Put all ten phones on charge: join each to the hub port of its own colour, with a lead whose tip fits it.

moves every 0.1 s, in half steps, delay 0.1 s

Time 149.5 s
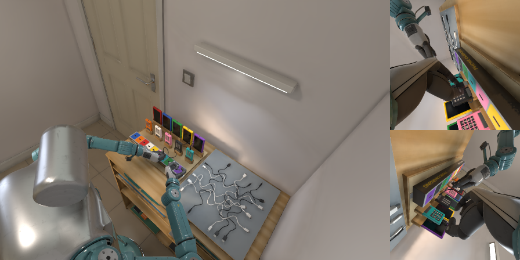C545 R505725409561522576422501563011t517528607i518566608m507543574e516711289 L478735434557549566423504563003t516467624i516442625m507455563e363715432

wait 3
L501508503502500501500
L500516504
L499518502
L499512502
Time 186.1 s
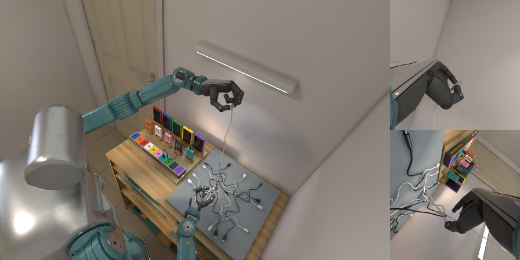C545 R542715367584519551448500586017t515524624i515569625m507543574e512691252 L540592370536527410413545479001t518466607i519446609m506454562e444633413

R520504510499500504500
R510502506499500504500
R505502504
R502500501
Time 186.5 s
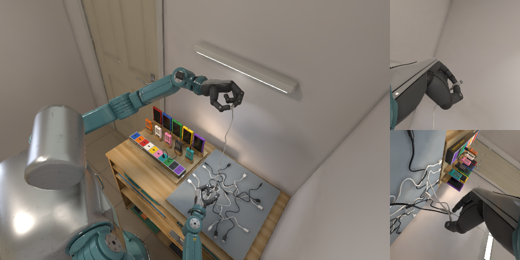C545 R546716369583523550448500586017t515524624i515569625m507543574e514690254 L540592370536527410413545479001t518466607i519445609m506454562e444633413

hold
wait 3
Li502509495
hold
hold
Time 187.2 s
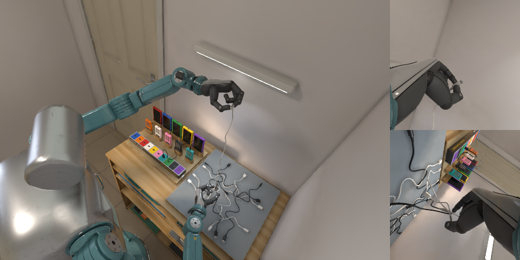C545 R546716369583523550448500586017t515524624i515569625m507543574e514690254 L540592370536527410413545479001t518466607i519445609m506454562e444633413

Rt500506500i500496500
hold
Rt500506500i500496500
Rt500505500i500495500
